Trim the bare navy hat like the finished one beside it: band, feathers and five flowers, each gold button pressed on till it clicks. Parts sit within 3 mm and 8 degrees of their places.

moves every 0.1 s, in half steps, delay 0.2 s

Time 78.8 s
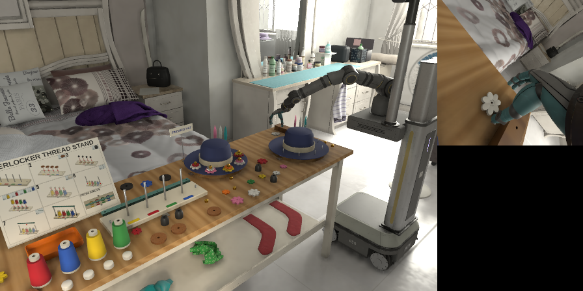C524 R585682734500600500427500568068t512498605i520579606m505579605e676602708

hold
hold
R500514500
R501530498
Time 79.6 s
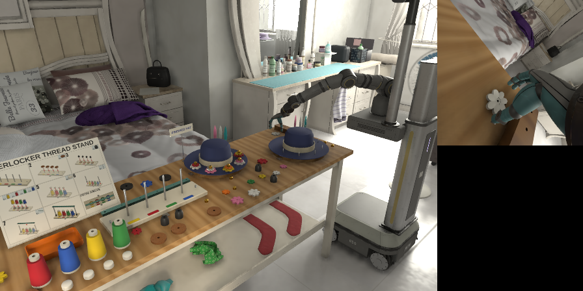C524 R585691734500600500427500568068t512498605i520579606m505579605e675607708

R501524502
hold
hold
hold
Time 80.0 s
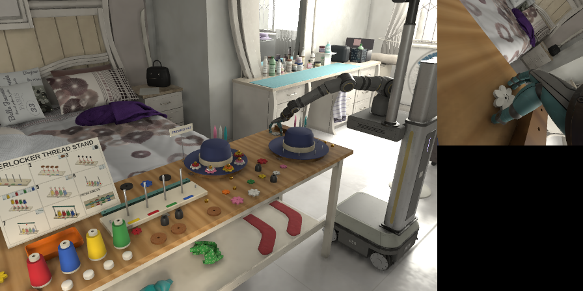C524 R585695734500600500427500569068t512498605i520579606m505579605e675611708

Rt500501500i500499500m500497500
Rt500507500i500493500m500492500
Rt500510500i500489500m500488500
Rt500510500i500490500m500488500
Rt500509500i500490500m500489500
Rt500500499i500501500m501500500
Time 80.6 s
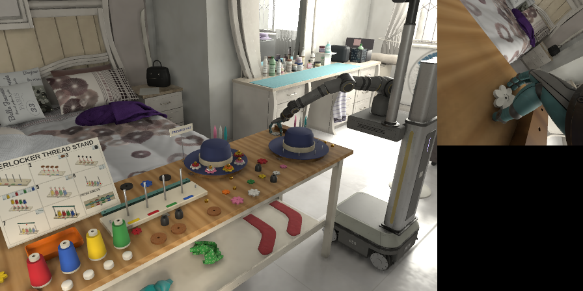C524 R585695734500600500427500569054t513505605i520571606m505572605e675611708

Rt500506500i499499500m500498500
Rt501512500i499498500m500496499
Rt501514500i499495500m500495499
Rt501514499i500493499m500492499
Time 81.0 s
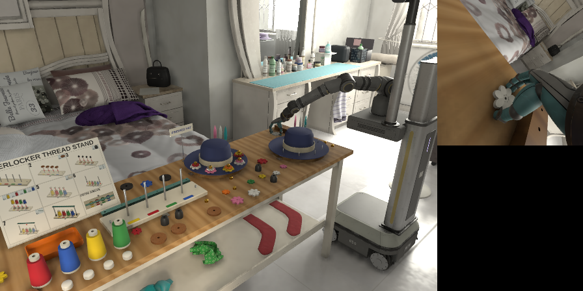C524 R585695734500600500427500569051t513506605i520570606m505570605e675611708

hold
Rt500513499
hold
hold
